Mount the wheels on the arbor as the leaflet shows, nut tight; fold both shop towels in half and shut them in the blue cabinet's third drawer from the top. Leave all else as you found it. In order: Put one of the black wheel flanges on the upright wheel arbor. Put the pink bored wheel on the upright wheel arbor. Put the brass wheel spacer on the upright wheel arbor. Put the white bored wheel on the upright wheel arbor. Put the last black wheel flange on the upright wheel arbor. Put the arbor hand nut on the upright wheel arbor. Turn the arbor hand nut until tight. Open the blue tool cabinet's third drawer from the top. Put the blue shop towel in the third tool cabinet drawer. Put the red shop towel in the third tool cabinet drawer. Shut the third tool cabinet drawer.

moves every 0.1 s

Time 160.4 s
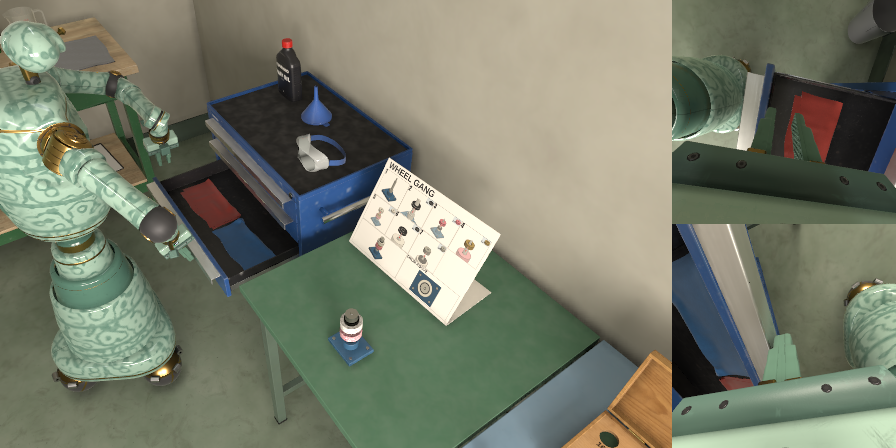C543 R377833565527594518422533446000e387736506 L341802660486597521583500556022e297744699

R537499534510499486500e504510516
R537499534510499486500e505510517
R537498534510500487500e503511517
R536498534510500487500e502513517
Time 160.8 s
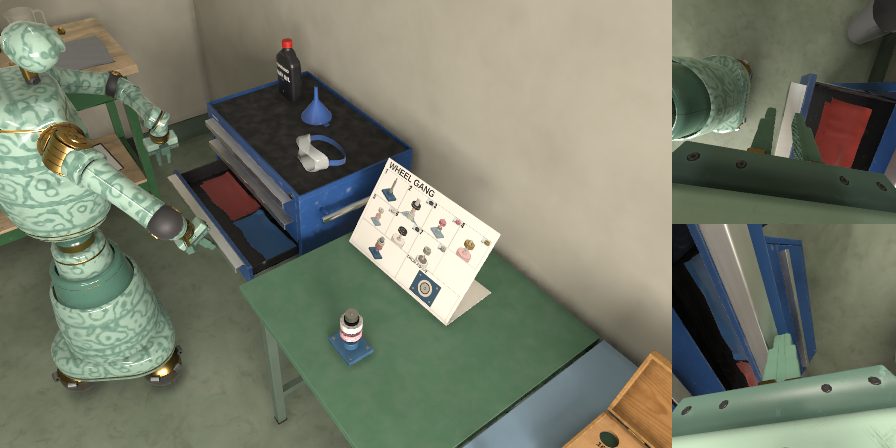C543 R395833581548582532433557453000e388741512 L341802660486597521583500556022e297744699

R536498534510500486500e501514519
R536498533510500486500e500515520
R534498532509500487500e500514520
R530498528507500489500e500513519
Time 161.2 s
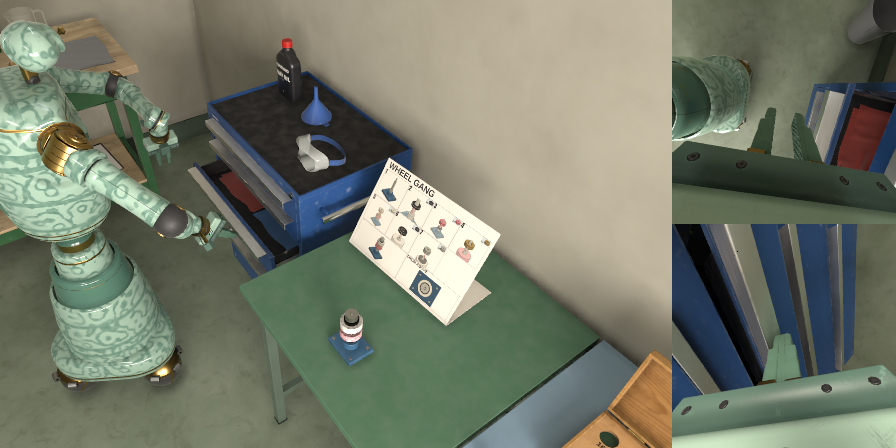C543 R411833595562565543446576463000e388747521 L341802660486597521583500556022e297744699

R524498523506500492500e500509517
R518498518504500495500
R515499514
R513500513
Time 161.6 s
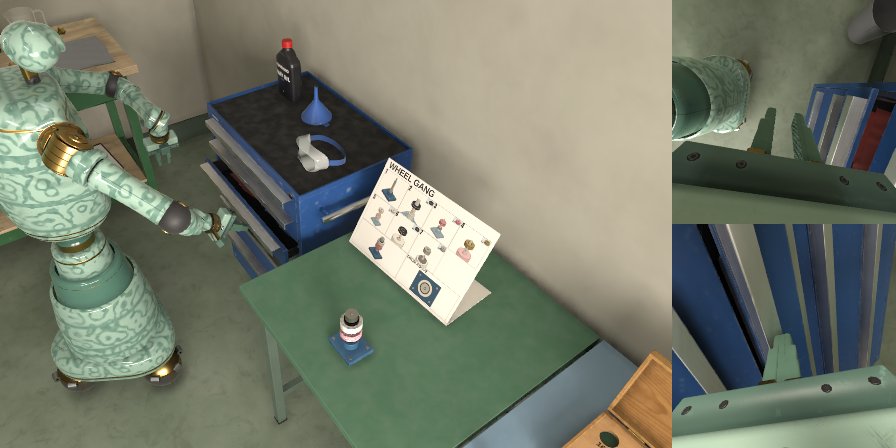C543 R420833603567557546453582468000e389750527 L341802660486597521583500556022e297744699

R513500513
R513501513
R514501513
R513501513
